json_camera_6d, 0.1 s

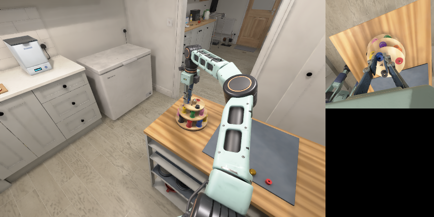R 152 -62 880, 1 76 65, 67 -49 56, 22. Base. Camera 1581, 0 -76 -65
{"arm": {"position": [0.152, -0.062, 0.880], "rotation": [-0.742, -0.427, 0.517, 0.671, -0.489, 0.558], "gripper": 0.022}, "base": [0.000, 0.000, 0.000]}

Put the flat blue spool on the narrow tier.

{"arm": {"position": [0.152, -0.057, 0.884], "rotation": [-0.741, -0.427, 0.517, 0.671, -0.489, 0.557], "gripper": 0.017}, "base": [0.000, 0.000, 0.000]}
